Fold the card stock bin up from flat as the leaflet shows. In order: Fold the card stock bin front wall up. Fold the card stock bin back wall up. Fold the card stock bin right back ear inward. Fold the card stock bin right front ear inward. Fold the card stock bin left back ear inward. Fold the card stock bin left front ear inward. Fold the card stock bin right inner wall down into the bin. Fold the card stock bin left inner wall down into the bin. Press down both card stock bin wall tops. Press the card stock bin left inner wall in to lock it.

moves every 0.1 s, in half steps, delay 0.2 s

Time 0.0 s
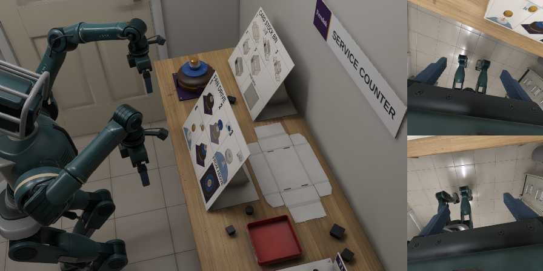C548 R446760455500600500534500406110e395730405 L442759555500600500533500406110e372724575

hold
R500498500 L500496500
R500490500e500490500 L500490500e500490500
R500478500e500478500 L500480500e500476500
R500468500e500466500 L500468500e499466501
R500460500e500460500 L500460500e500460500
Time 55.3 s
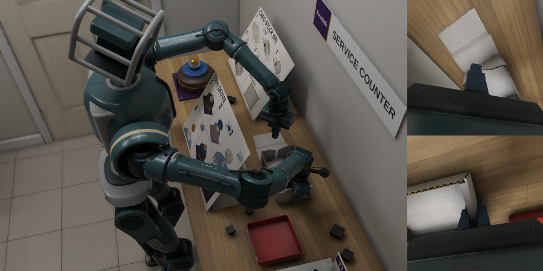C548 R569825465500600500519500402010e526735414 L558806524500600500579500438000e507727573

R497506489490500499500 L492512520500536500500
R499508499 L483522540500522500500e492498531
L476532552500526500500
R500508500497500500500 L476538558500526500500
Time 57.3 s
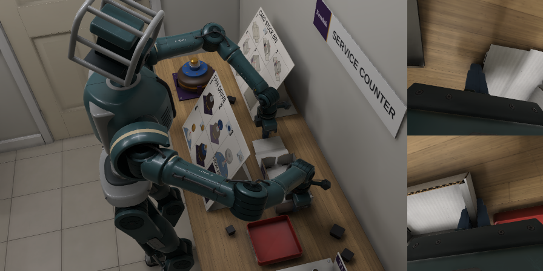C548 R567826458500600505518505402010e522736407 L552827541500600500519500402000e503737586

R500504503489500497500 L504472487
R499504504490500499500 L503460483497500500500
R499504504493500499500 L506454475493500499500
L507452470486498497512
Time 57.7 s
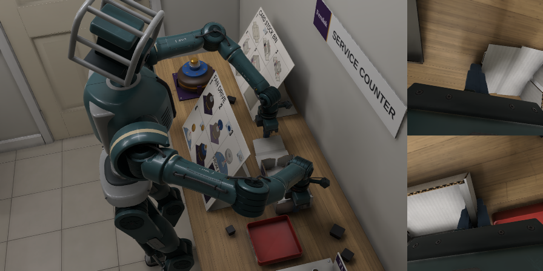C548 R567826457501600498518498402010e524735409 L552823539500600501519501402000e504735584

L507452470482498496500
L507452470479500496526
L507456467479500496500
L507460465482500496524e496484507
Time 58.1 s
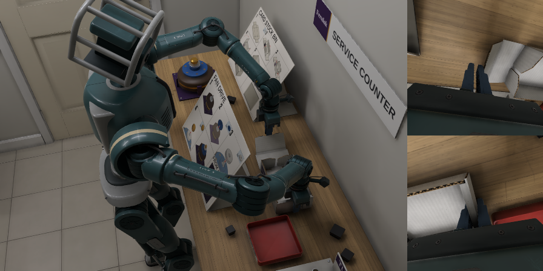C548 R567826457501600496518496402011e524734410 L554813533502600491520491402011e503731587

L510464459484500496500
L511470452484500496520
L511482446490500499500
L512494445497500500520
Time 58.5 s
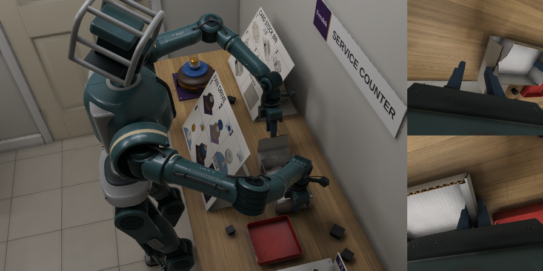C548 R567826458501600496518496402011e524735410 L555804525505597478519477404044e502729588

L511510446497500500500
L510524453496500499508
L508534458496500499500
L510538459496500499487
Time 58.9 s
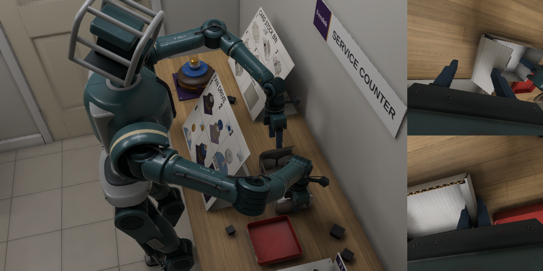C548 R567826458501600496518496402011e524735410 L557804513505596474519473405070e505730581

L508532463497500500500
L507522470497500500478
L506516477
L504514482501500501500
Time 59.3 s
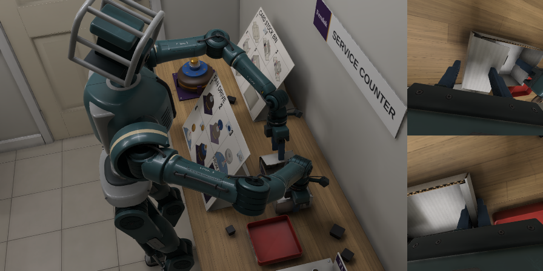C548 R567826458501600496518496402011e524735410 L559810504506595471518470406054e507736574

L503510489503500500500
L501506496
hold
hold
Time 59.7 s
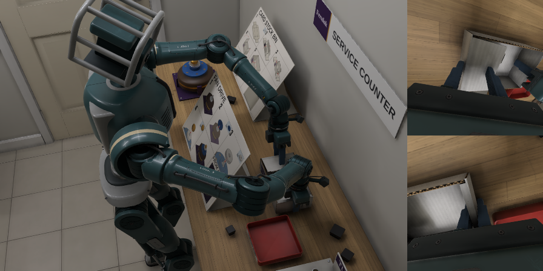C548 R567826458501600496518496402011e524735410 L560812501506596471518471406046e508738570

L501516501508500503500
L500530503520500506494
L499538504524500504500
L497536506524500504488
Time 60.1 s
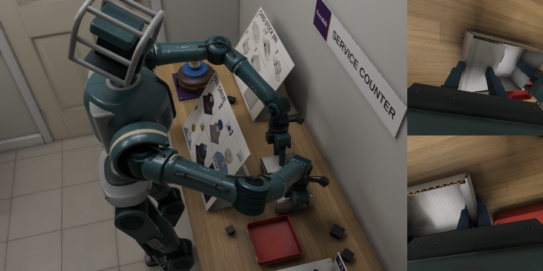C548 R567826458501600496518496402011e524735410 L560814501505597475519475405046e508738568

L499538507521500504500
L499538504517500506491
L499526507516500504500
L497510506513500501486
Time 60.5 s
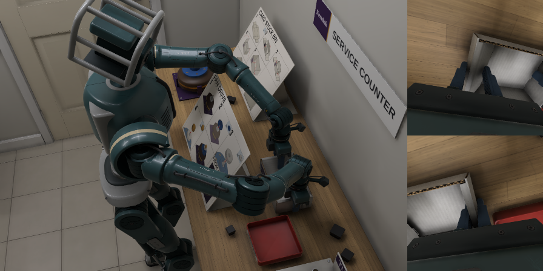C548 R567826458501600497518496402011e524735410 L560821503502600492519492402030e509740558

L497502508507500501500
L497500511503500503490
L497498511501500501490
L497496511504500501490
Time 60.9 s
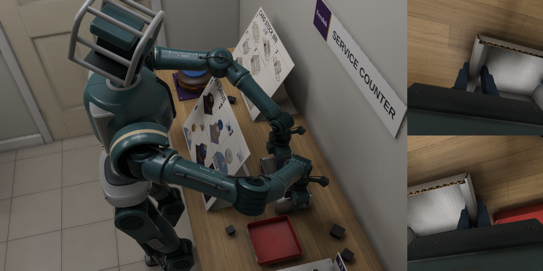C548 R567826458501600497518497402011e524735410 L559823504501600499519499402023e509741553

L500496508504500501490
R501504496497500500500 L500498508503500503490
L500498506503500503490
L500500506
